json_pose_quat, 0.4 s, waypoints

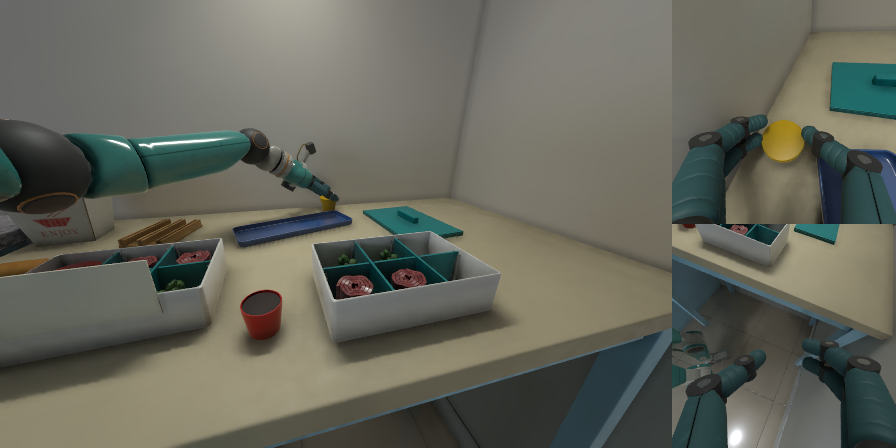R 404 -235 96, 33 56 -76, 93 -34 16, 39, tips 0 -29 146, 12 27 146, -12 28 147. L 711 397 50, 79 -29 -54, -43 -89 -16, 39, tips 0 28 145, 12 -26 146, -12 -31 147. Base. Head 32 20. Camera 187 49 195, 80 49 -35, 53 -85 0
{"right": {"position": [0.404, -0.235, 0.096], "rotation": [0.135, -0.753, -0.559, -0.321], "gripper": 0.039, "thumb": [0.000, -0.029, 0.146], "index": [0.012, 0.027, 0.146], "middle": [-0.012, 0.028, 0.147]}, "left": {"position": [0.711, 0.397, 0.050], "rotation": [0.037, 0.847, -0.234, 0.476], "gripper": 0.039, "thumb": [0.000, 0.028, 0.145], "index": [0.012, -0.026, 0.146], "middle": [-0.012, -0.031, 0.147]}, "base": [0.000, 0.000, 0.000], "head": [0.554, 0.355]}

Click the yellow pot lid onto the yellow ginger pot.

{"right": {"gripper": 0.040, "thumb": [0.000, -0.029, 0.145], "middle": [-0.012, 0.028, 0.146]}, "left": {"position": [0.711, 0.397, 0.048], "gripper": 0.043, "thumb": [0.000, 0.031, 0.145], "index": [0.012, -0.028, 0.146], "middle": [-0.012, -0.033, 0.147]}}
